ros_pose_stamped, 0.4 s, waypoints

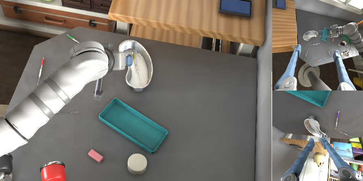R 598 -106 132, 32 61 -73, -95 15 -28, 25. L 425 80 353, 48 -47 -74, -45 -86 26, 124. Camera 595 -855 1080, 4 56 -83, 100 1 6
right_pose: {position: {x: 0.5981, y: -0.1060, z: 0.1320}, orientation: {x: -0.639, y: 0.676, z: 0.120, w: 0.347}}
right_gripper: {position: 0.0246}
left_pose: {position: {x: 0.4248, y: 0.0798, z: 0.3530}, orientation: {x: 0.915, y: -0.178, z: 0.302, w: 0.198}}
left_gripper: {position: 0.1240}

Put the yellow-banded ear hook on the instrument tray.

right_pose: {position: {x: 0.6389, y: -0.0141, z: 0.0711}, orientation: {x: -0.760, y: 0.637, z: 0.080, w: 0.098}}
left_pose: {position: {x: 0.4247, y: 0.0798, z: 0.3531}, orientation: {x: 0.915, y: -0.178, z: 0.302, w: 0.200}}
